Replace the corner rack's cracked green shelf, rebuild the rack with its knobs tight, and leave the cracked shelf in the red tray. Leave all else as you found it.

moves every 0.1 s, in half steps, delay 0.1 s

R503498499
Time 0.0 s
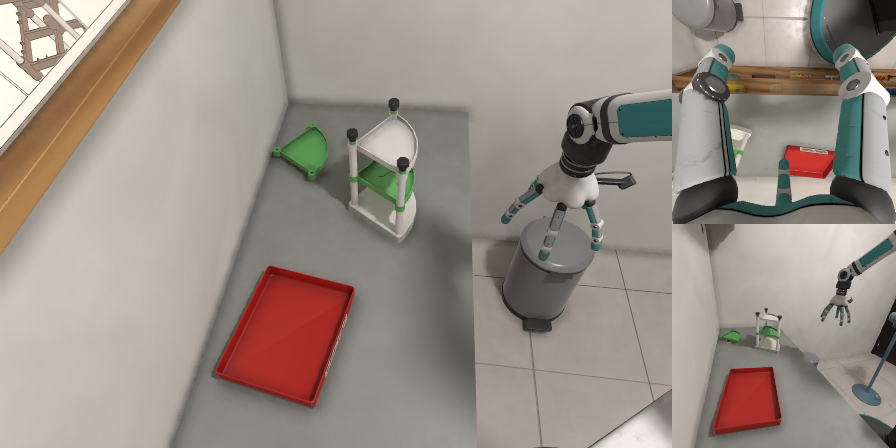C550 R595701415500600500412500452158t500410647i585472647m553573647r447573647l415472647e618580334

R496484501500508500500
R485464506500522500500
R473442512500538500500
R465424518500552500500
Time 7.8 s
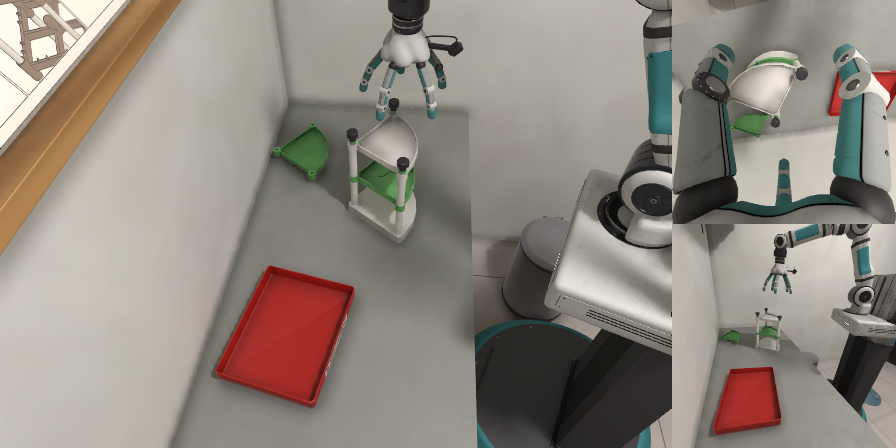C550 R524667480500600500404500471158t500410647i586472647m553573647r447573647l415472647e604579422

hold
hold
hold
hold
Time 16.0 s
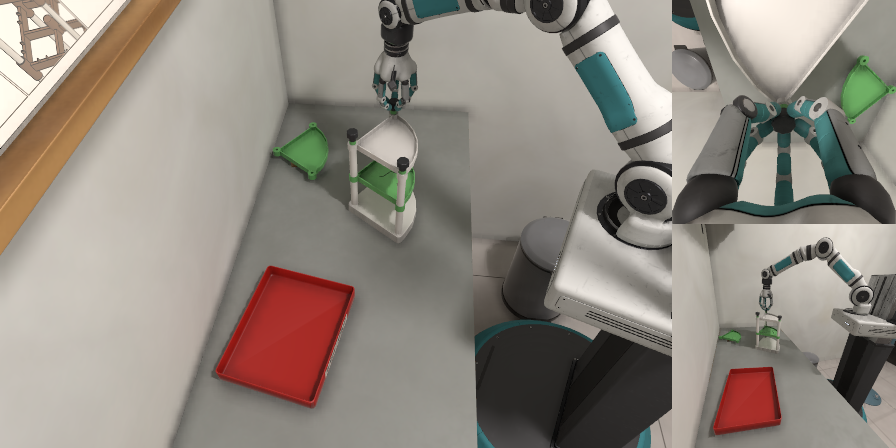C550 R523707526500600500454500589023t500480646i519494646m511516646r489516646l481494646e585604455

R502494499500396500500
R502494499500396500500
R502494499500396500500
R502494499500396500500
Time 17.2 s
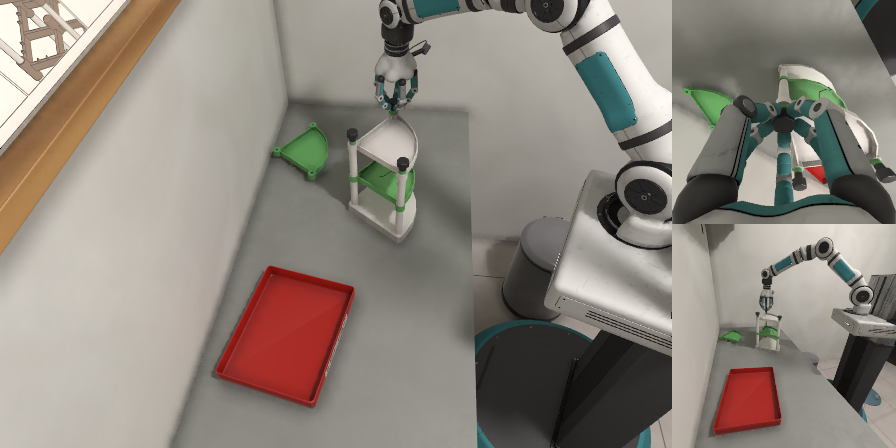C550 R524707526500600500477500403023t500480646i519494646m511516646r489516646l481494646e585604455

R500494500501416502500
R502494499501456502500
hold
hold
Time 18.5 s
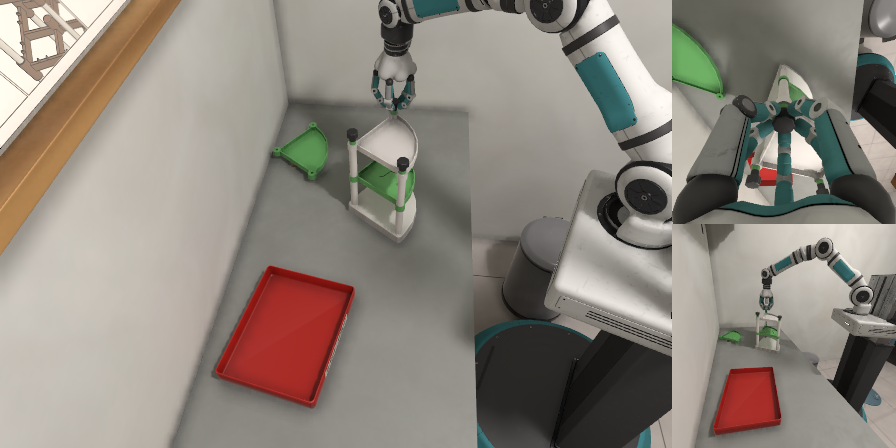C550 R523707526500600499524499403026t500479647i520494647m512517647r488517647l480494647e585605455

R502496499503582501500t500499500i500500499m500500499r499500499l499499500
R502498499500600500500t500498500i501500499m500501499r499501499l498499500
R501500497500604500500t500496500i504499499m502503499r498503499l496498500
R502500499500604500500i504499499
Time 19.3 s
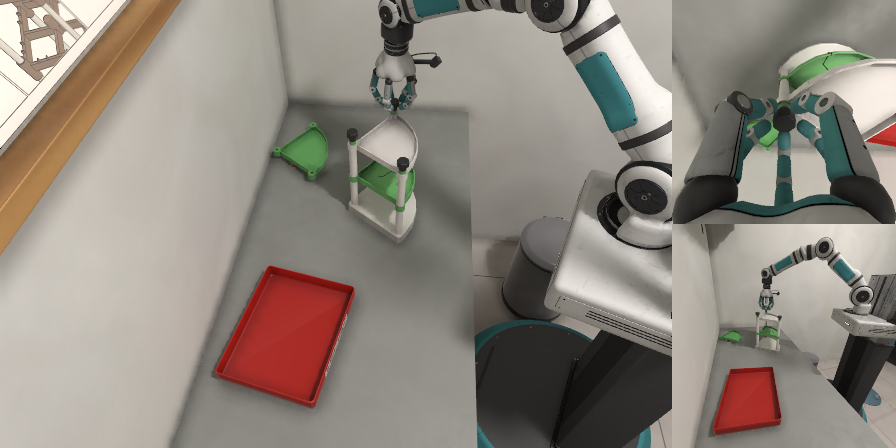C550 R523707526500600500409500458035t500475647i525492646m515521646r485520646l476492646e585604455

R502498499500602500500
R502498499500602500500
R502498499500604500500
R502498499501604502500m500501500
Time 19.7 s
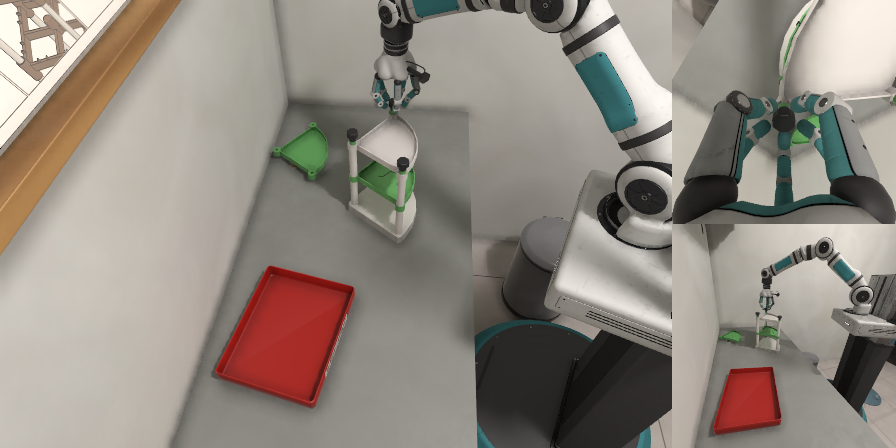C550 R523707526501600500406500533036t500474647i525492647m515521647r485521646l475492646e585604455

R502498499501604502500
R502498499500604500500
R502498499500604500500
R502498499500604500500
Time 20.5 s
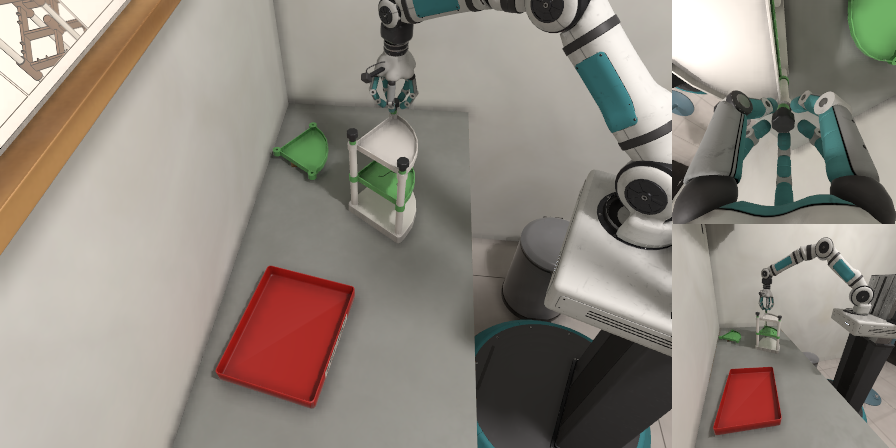C550 R523707526500600500532500595036t500474647i525492647m515522647r485521646l475492646e585604455

R502498499500604500500
R502496499501604502500
R502498499501604502500
R502498499500602500500
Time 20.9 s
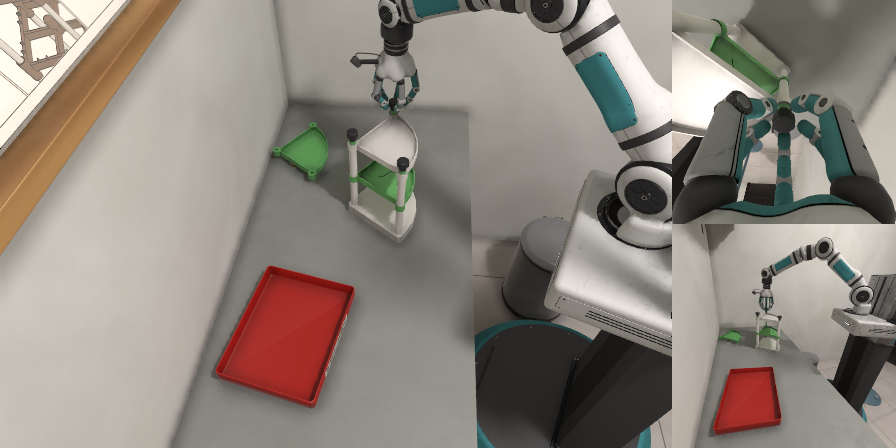C550 R523707526500600500590500545036t500474647i525492647m515522647r485521646l475492646e585604455

R502498499500572500500
R502498499500530500500
R502498499500506500500
hold
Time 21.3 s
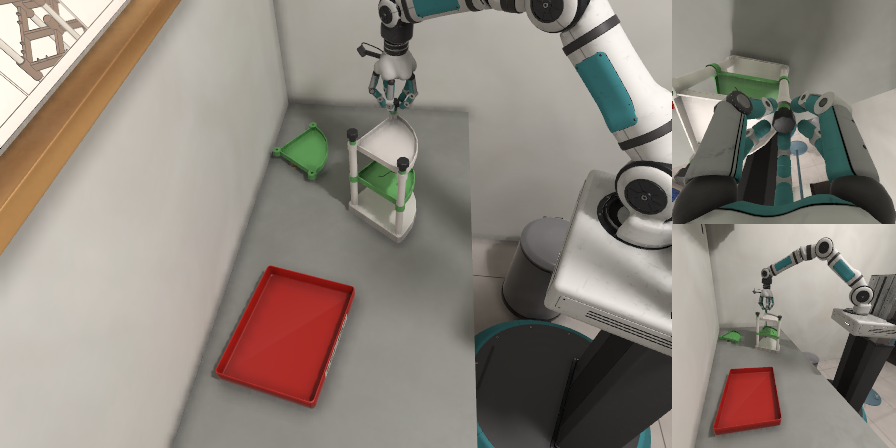C550 R523707526500600500600500504036t500474647i525492647m515522647r485521646l475492646e585604455

Rt500501500i499501500m500499500l501500500
Rt500504500i496502500m498496500r502497500l504501500
Rt500505500i495502500m497496500r503496500l505501500
Rt500505500i495502500m497496500l505501500
R502498499500498500500t500505500i494502500m497496500r503496500l505501500
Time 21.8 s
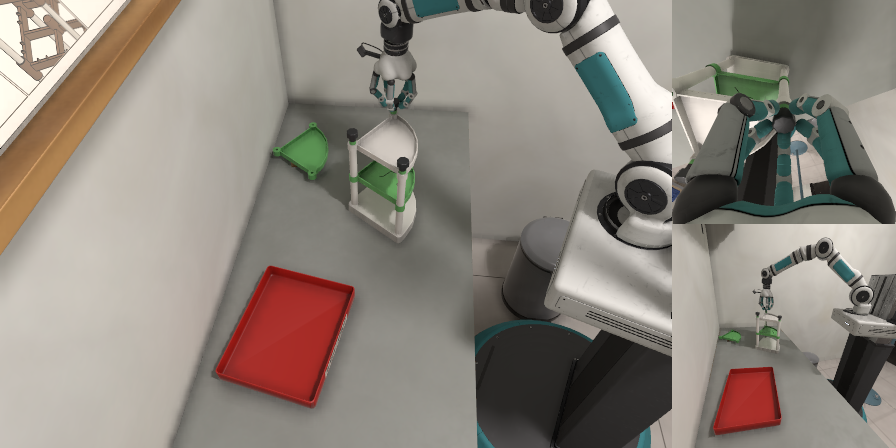C550 R523707526500600500600500504029t500478647i522493647m513518647r487518647l479493647e585604455

R502498499500468500500t500501499i497501499m499498499r501498499l502501499
R502498499500426500500t500505497i493502496m496494496r505493496l507503496
R502498499500402500500t500508495i489503493m493490493r508490493l511504493
R502498499500398500500t500509495i488503493m493489493r508489493l512505493
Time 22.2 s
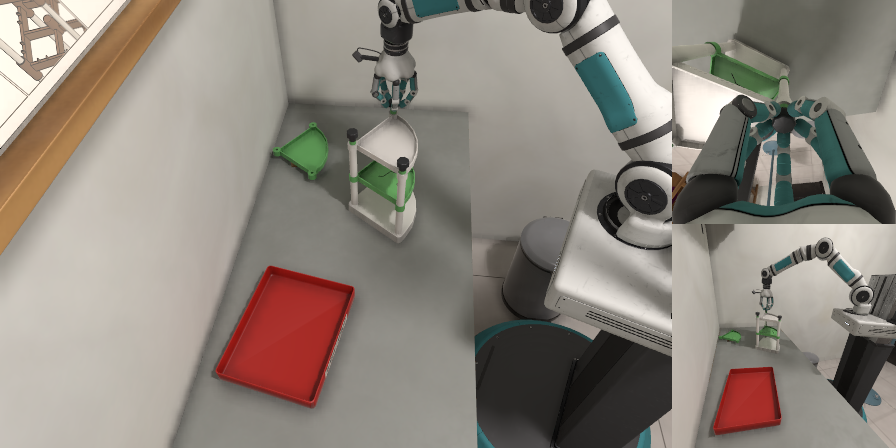C550 R523707526500600500592500539025t500480646i519494646m512517646r487517646l480493646e585605455

R502496499500396500500t500509495i487503493m492489493r509489492l513506492
R502496499500396500500t500510495i486504492m492488492r510488492l515506492
R502496499500396500500
R502496499500396500500
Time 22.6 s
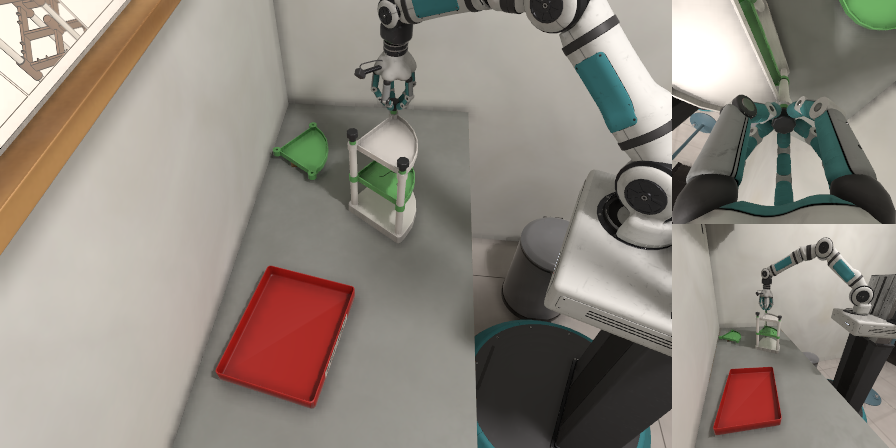C550 R523707526501600500539500592024t500481646i518495646m511516646r488516646l481493646e585604455

R502496499498396501500i486503492l514507492
R503496501498396501500
R503496501500396500500
R502496499501396502500
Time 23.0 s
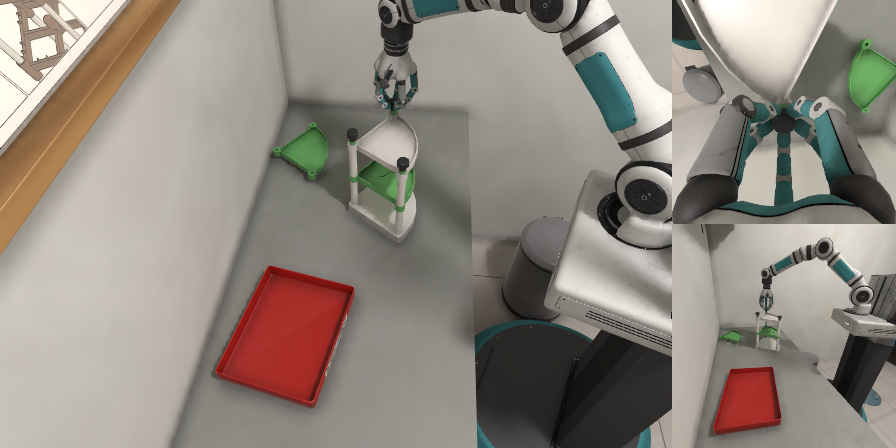C550 R523707526500600500462500593024t500480646i518494646m512516645r488516646l481493646e585604455

R502496499500396500500
R502496499500396500500
R500496500500396500500
R500496500500398500500
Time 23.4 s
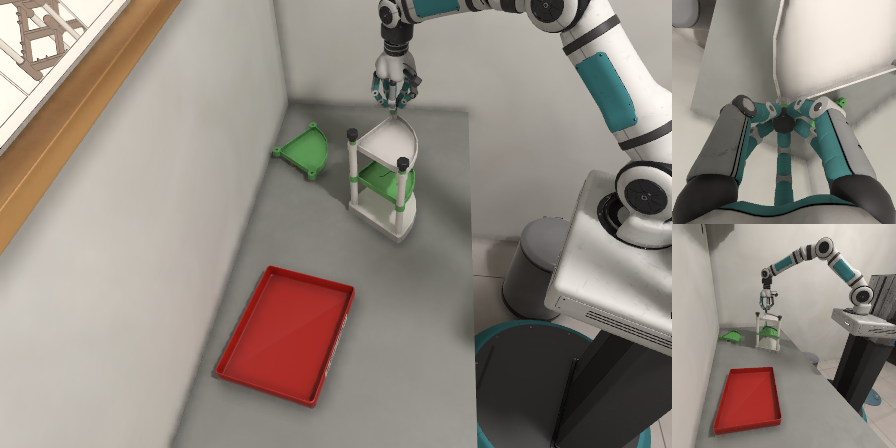C550 R524707526500600500408500540024t500480646i518494646m512516645r488516646l481493646e585604455

R500496500500398500500
R500496500500396500500
R500496500500396500500
R500496500500396500500
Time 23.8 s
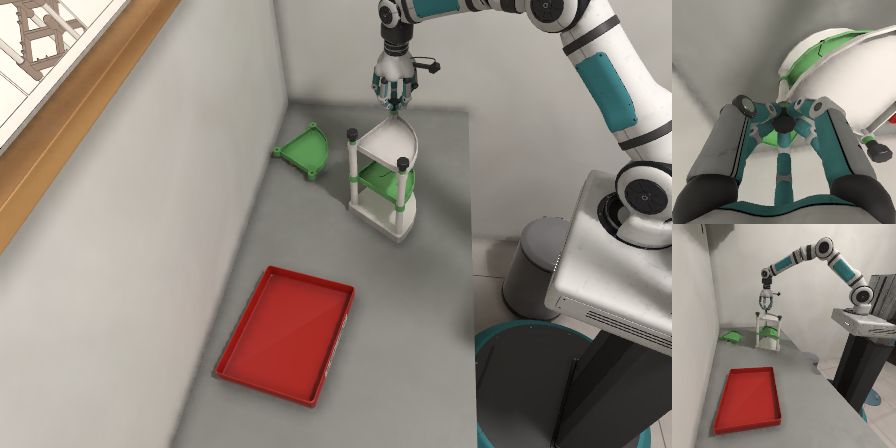C550 R524707526500600500407500464024t500480646i519494646m512516645r488516646l481493646e585604455

R500496500501396502500
R500498500501396502500
R502498499500396500500
R502498499500396500500
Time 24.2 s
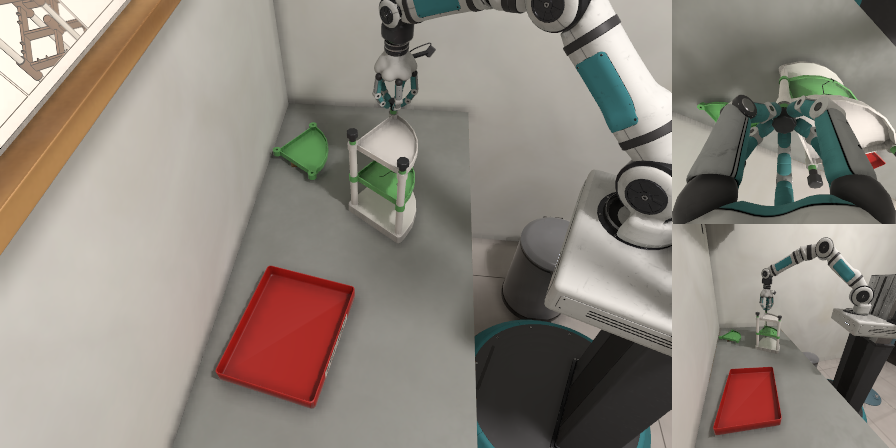C550 R524707526500600500459500409024t500481646i519494646m512516646r489516646l481494646e585604455

R500498500500396500500
R502498499500416500500
R501498497500456500500
Ri486504492m490489493r508487492
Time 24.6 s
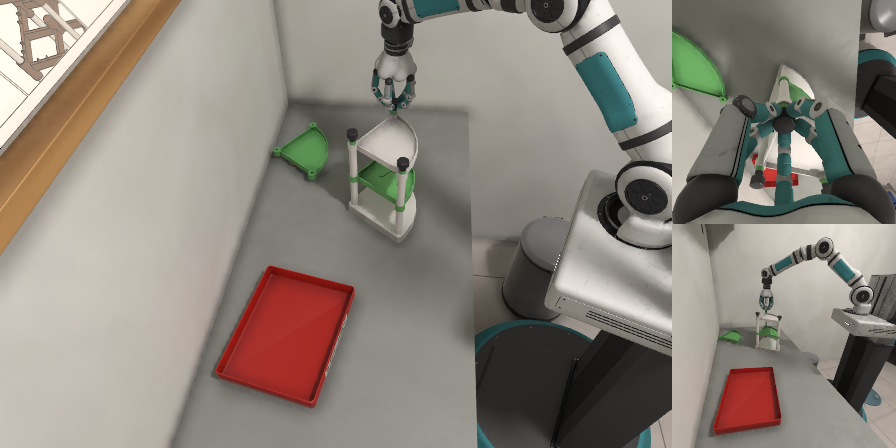C550 R524707526500600500520500402024t500481646i519494646m512516646r489517646l481494646e585604455

Rt500506497i491502495m493493496r505491495l509505495
hold
Rt500504498i495501497m496496497r503495497l505503497
R502498499t500501500i499500500m499499500r501499500l501500500
Rt500499500i499500500m500500499r500501500l499500500
Ri501500500
R502498499500520500500t500499499m500501499r500500499
R502498499500562500500m500501500r499501500l499500500
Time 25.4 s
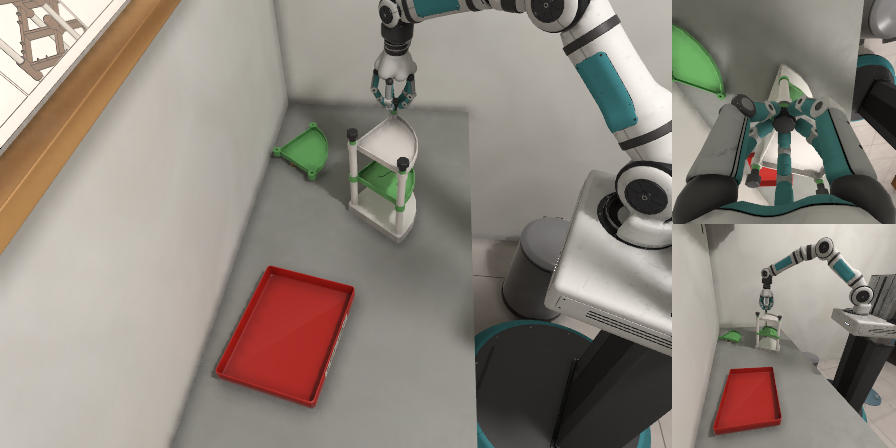C550 R524707526500600500525500403027t500479646i520493646m513517646r488518646l480493646e585604455

R502498499500592500500t500497500i503499500m502503500r498502500l497499500
R502498499500602500500
R502498499500604500500m501501500
R502498499500604500500t500498500i502499500m500501500r499501500l498499500
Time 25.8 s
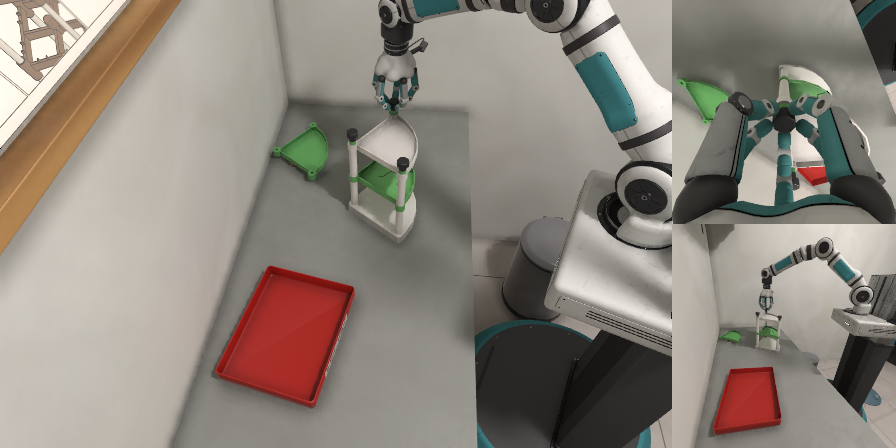C550 R523707526500600500476500403031t500477646i522493646m514519646r487519646l478493646e585604455

R502498499500604500500m500501500r499501500
R502498499500604500500m501501500
R502498499500604500500t500499501m501501501
R502498499500604500500
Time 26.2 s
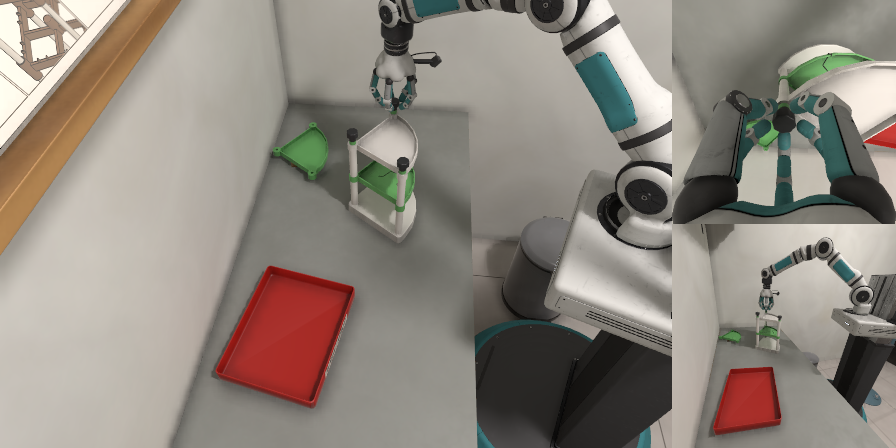C550 R523707526500600500410500456035t500474646i524492646m515520646r485521646l476492646e585604455

R502498499500604500500
R502498499500602500500
R502498499500602500500
R502498499500604500500
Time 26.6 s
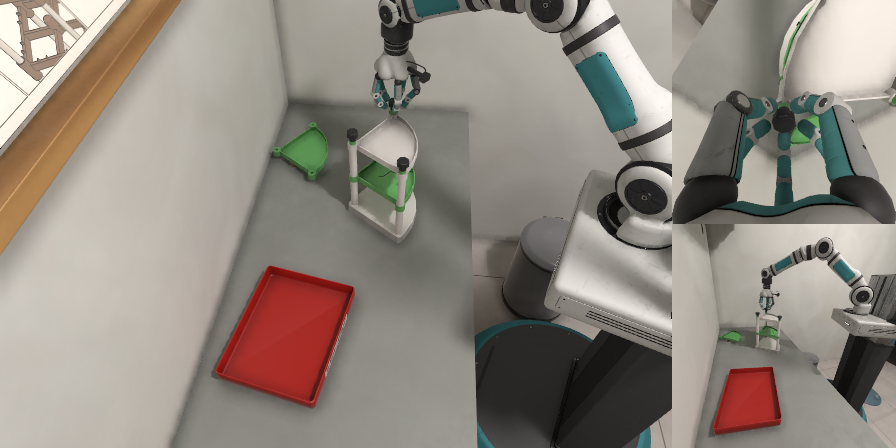C550 R523707526500600500405500532036t500474647i524492646m516521647r485521646l476492646e585604455

R502498499500604500500
R502498499500604500500
R502498499500604500500
R502498499500604500500
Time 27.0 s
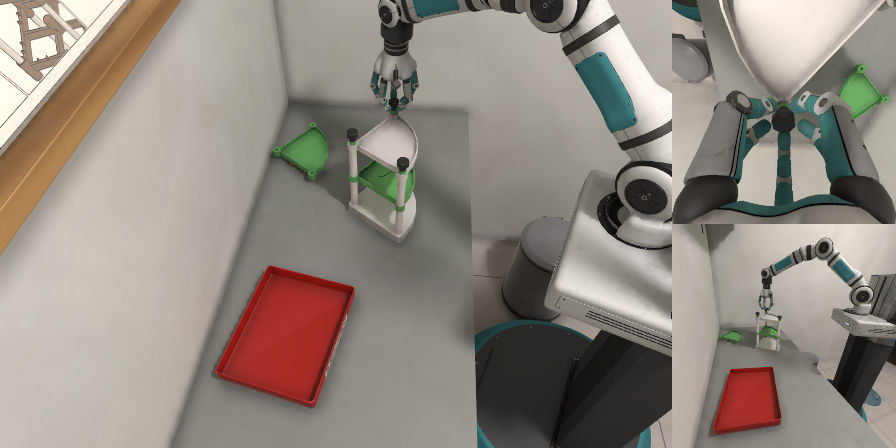C550 R523707526500600500455500589036t500474647i524492646m516521647r485521646l476492646e585604455

R502498499502604499500
R502498499502602499500
R502498499501602502500
R502498499501604502500
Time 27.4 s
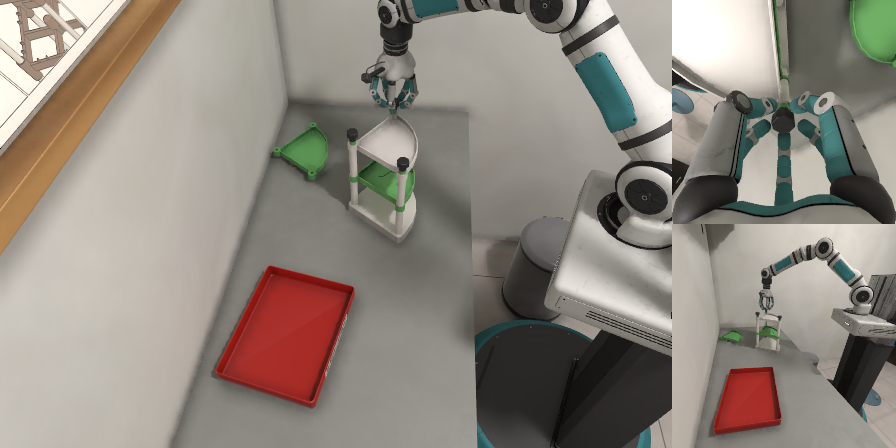C550 R523707526501600500530500595036t500474647i524492646m516521647r485521646l476492646e584605455

R504498498500604500500
R502498499500604500500
R502498499500604500500
R502498499500594500500
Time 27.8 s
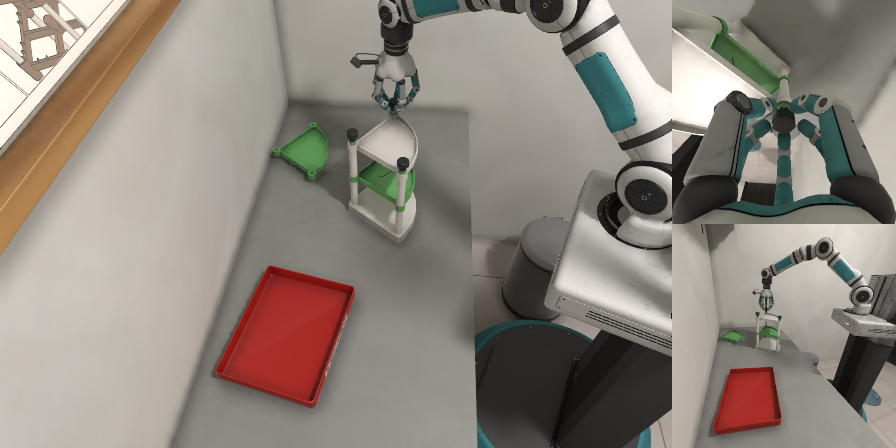C550 R523707526500600500589500546036t500474647i524492646m516521647r485521646l476492646e585605455

R502498499500556500500
hold
hold
Rt500501500
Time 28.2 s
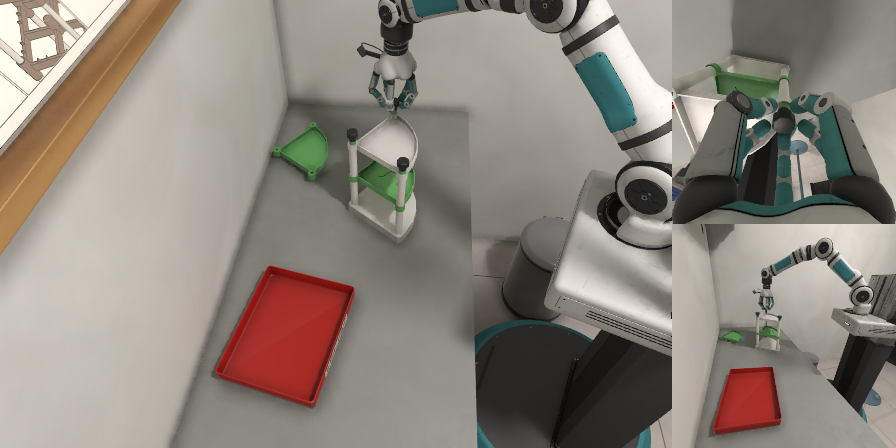C550 R523707527500600499600500504036t500474647i524492646m516521647r485521646l476492646e585605455

Rt500504500i497501501m498497500r501498501l503501501
Rt500506500i496501501m497496500r502497501
Rt500506500i495502500m497496500r502496500l504502500
R502498499501492502500t500505500i494502500m497496500r503495500l506502500
R502498499501456502500t500502499i498501499m499499499r501498499l502501499
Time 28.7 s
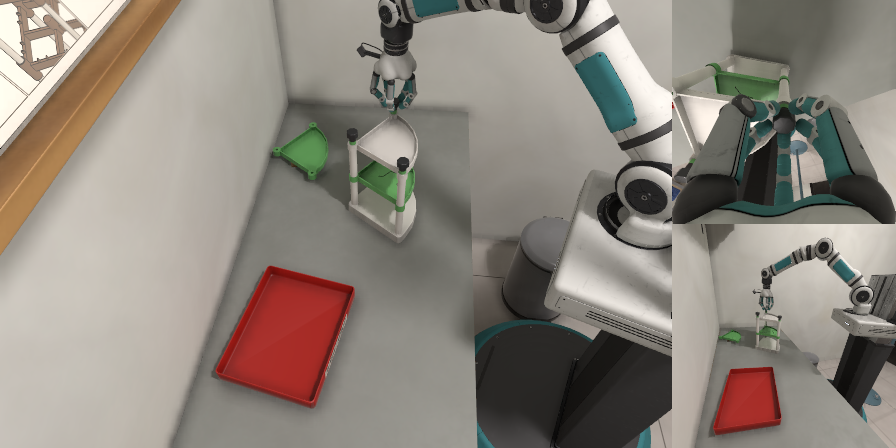C550 R523707526500600499600500504028t500479647i521493647m513518647r487519647l478493647e585605455

R504498498500418500500t500505497i493502496m495494496r505493496l507502496
R502498499500400500500t500510494i487504492m492489492r509489492l513505492
R502496499500396500500t500512493i484505491m491487491r511487491l515506491
R502496499500396500500m492487492
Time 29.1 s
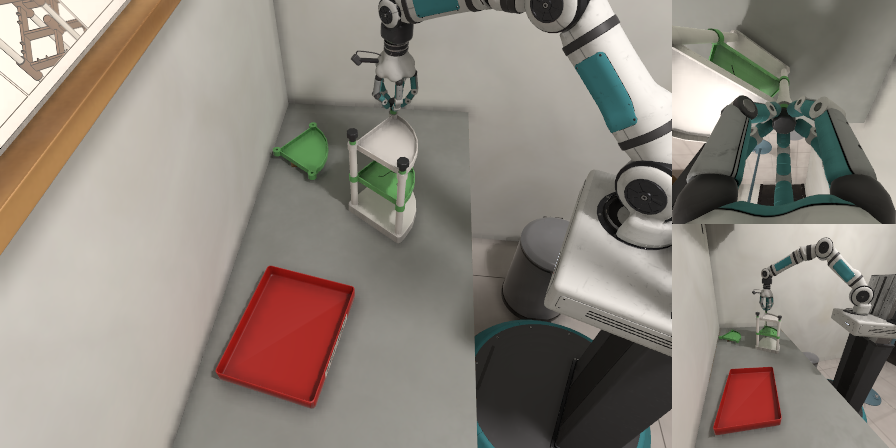C550 R523707526500600500590500544025t500480647i519494646m512517646r487517647l481493646e585604455

R502496499500396500500
R502496499500396500500i486504492
R502496499500396500500
R503496501500396500500
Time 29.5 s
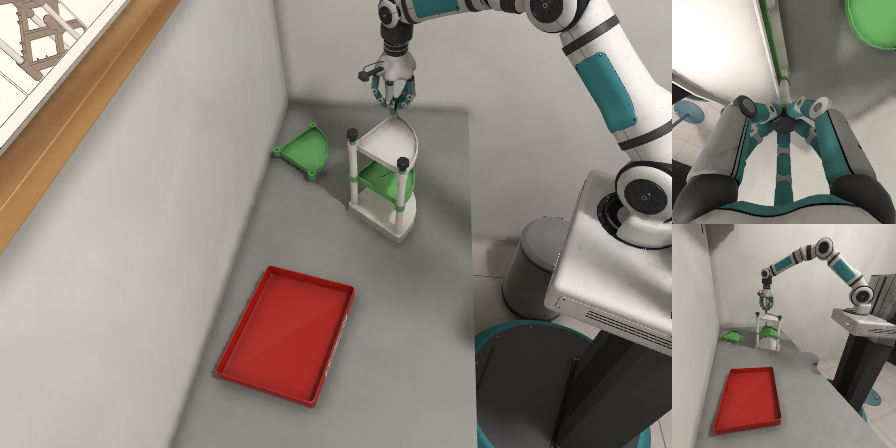C550 R523707526500600500524500597024t500481646i518494646m512516645r488516646l481493646e585604455

R503494501500396500500
R502494499500396500500
R502496499500396500500
R500496500500396500500
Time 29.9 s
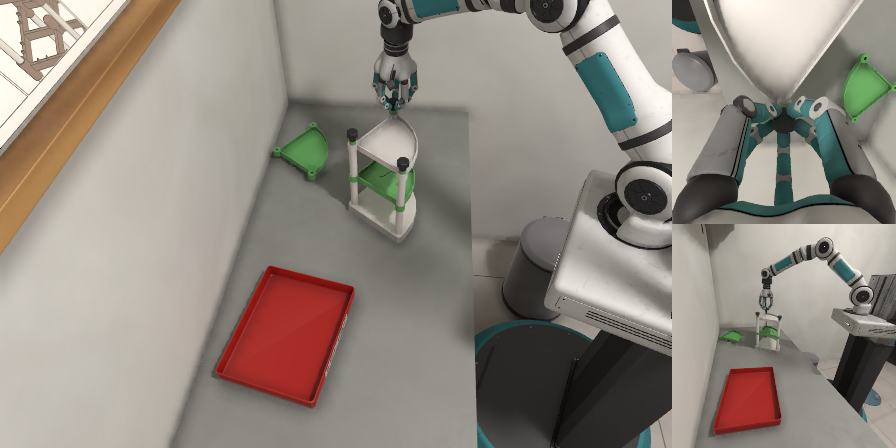C550 R523707526501600500457500590024t500481646i518494646m512516645r488516646l481493646e585604455

R500494500500396500500
R500494500500398500500
R500496500500398500500
R500494500500396500500
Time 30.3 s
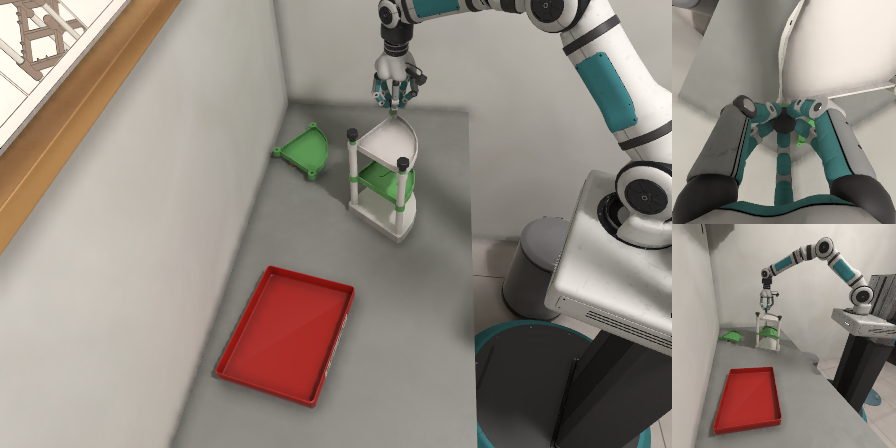C550 R524707526500600500403500525024t500481646i518494646m512516645r488516646l481493646e585604455

R500494500498396501500
R500496500498396501500
R500494500501396502500
R502494499501396502500
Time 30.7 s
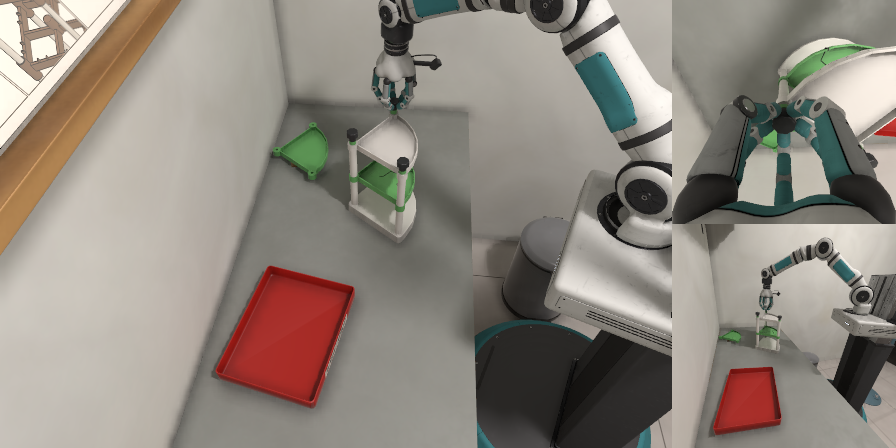C550 R524707526500600499413500450024t500481646i518494646m512516645r488516646l481493646e585605455

R502494499500396500500i485504492m492488493l513507493
R499494498500396500500
R501494497500396500500
R501496497501398502500
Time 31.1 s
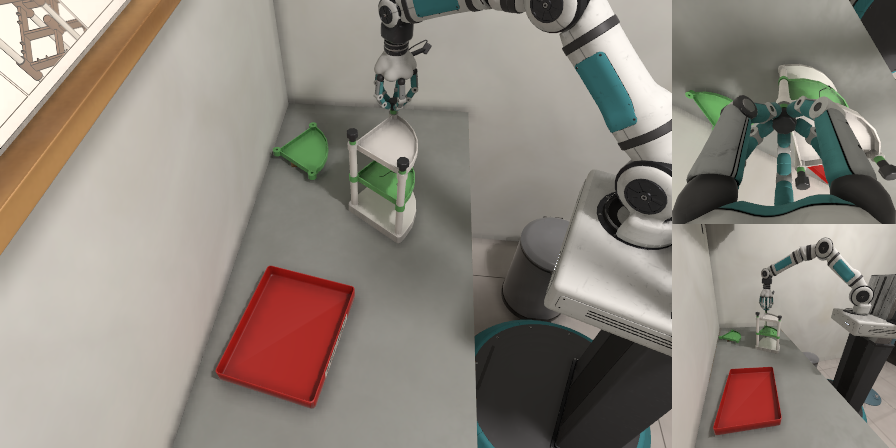C550 R524707526500600500473500404024t500481646i519494646m512516646r488516646l481494646e585604455

R501496497501428502500
R502494499500468500500
Rt500508496i488503494m494490494r508490493l510504494
Ri490502494m495492495r507492494l509504495
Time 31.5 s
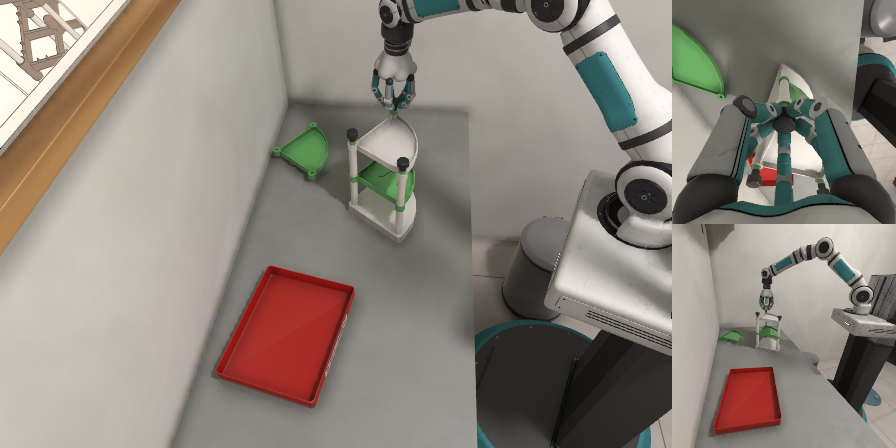C550 R523707526500600500525500403024t500481646i518494646m512516646r488516646l481494646e585604455

hold
R501496497t500507496
Rt500507497i489503495r507491495
R501494497
hold
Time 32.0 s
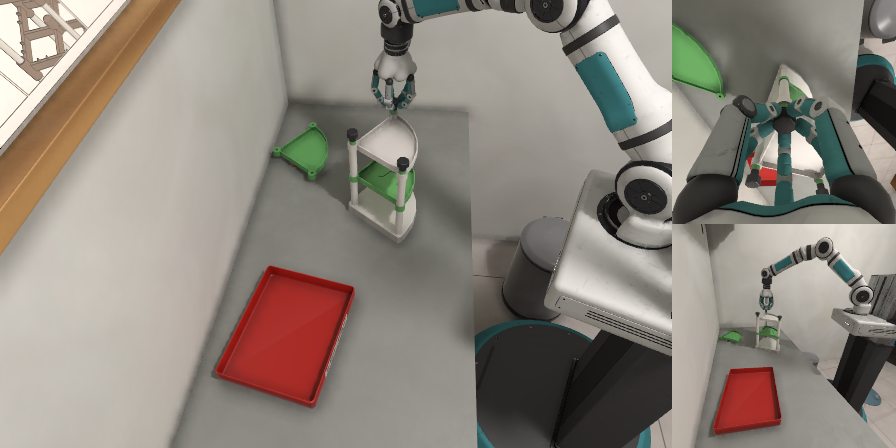C550 R523707526500600500525500403024t500480646i519493646m513516646r489517646l481494646e585604455

R501494497
hold
Rt500508496i489504494m493492495r506491494l509503495
Rt500506497i492503496m495494497r504494496l506502497
Rt500501499i498501499m499499499r501498499l502501499
Rt500499500i501500500m501500500r500501500l499500500
R501494497500502500500m501501500
R501496497500514500500t500499500r499501500l499500500
R504498498500552500500i500500499r499501500l499500500
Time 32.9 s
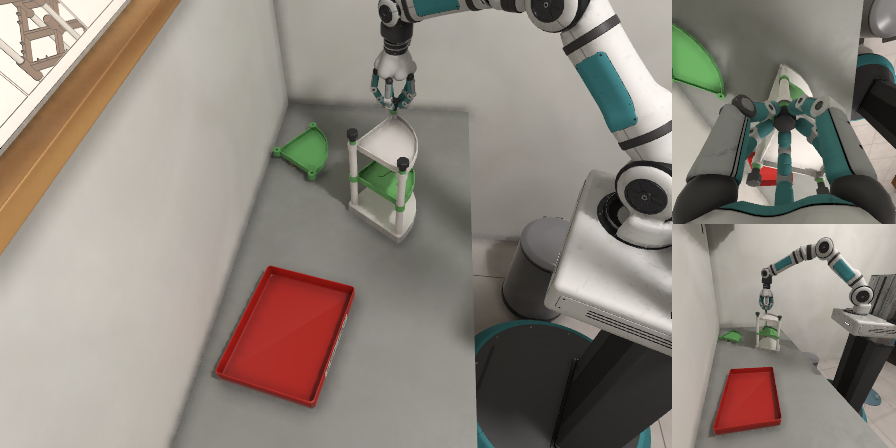C550 R523706526500600500523500403027t500479647i521493647m514517646r488518646l480494646e585604455

R504500498500588500500t500496500i503499499m502503500r497503500l496499500
R502500499500602500500i504499500r498503500
R502498499500604500500t500497500i503499500m501502500
R502498499500604500500m500501500r499501500l498499500
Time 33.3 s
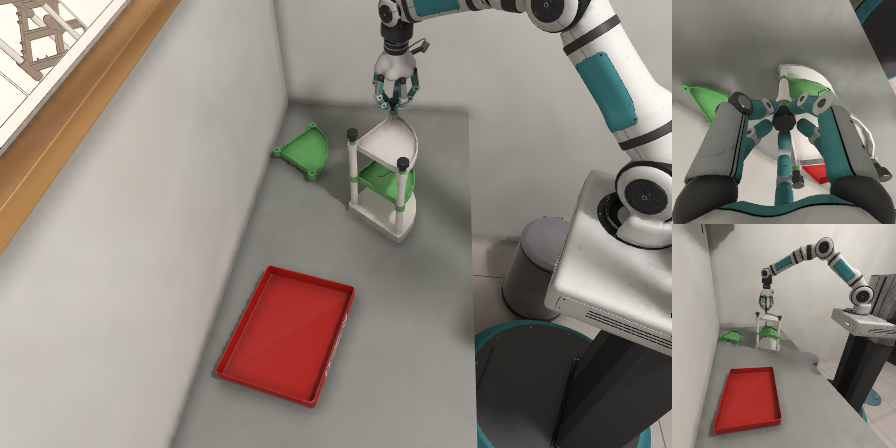C550 R523706526500600500461500408034t500475647i524492646m516519646r486520646l477493646e585604455

R502498499500602500500i501500500m500501500
R502498499500602500500m500501500r499500500
R502498499500604500500
R502498499500604500500
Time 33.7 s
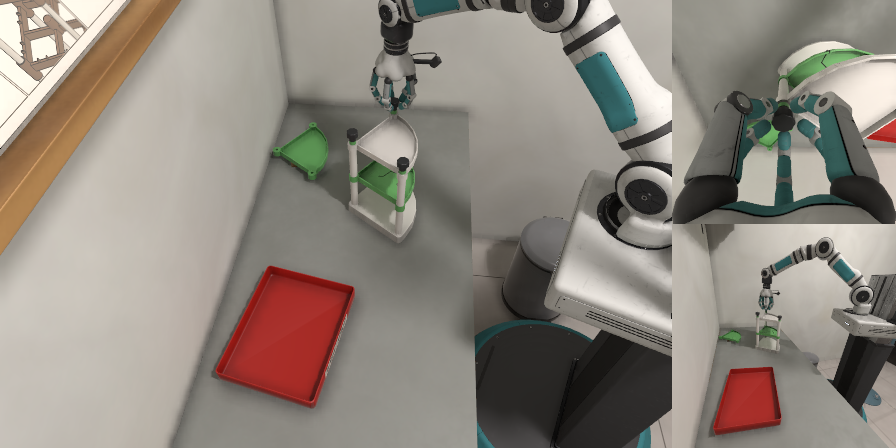C550 R523706526500600500408500461035t500474647i525492646m516520646r485521646l476492646e585604455

R502498499500604500500
R502498499500604500500m500501500
R502498499500604500500
R502498499500604500500
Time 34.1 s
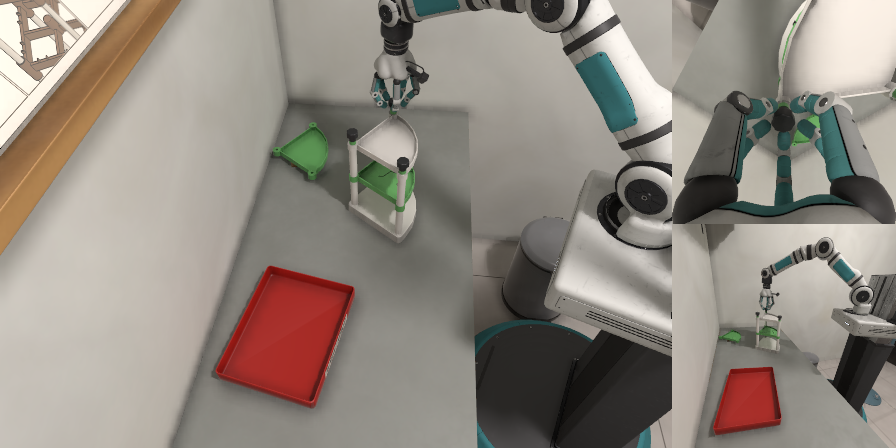C550 R523706526500600500407500537036t500474647i525492646m516521646r485521646l476492646e585604455

R502498499500604500500
R502498499500602500500
R504500498500602500500
R504498498500604500500
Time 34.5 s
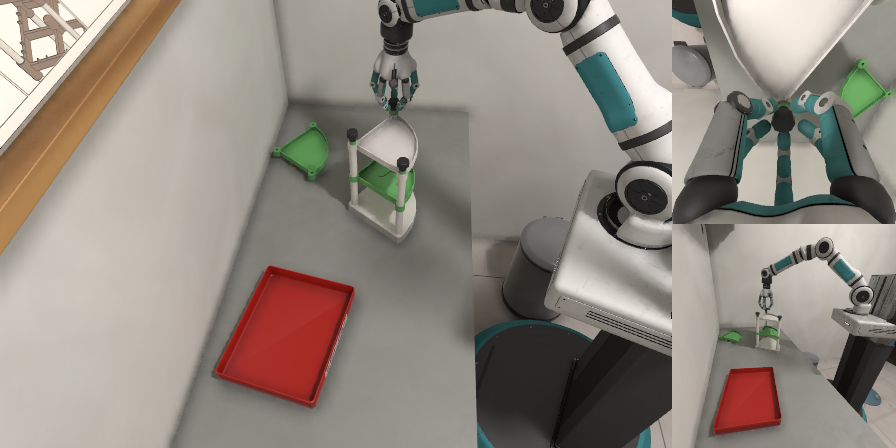C550 R523706526500600500460500592036t500474647i525492646m516521646r485521646l476492646e585604455

R502498499501604502500
R502498499501604502500
R502498499500604500500
R502498499500604500500
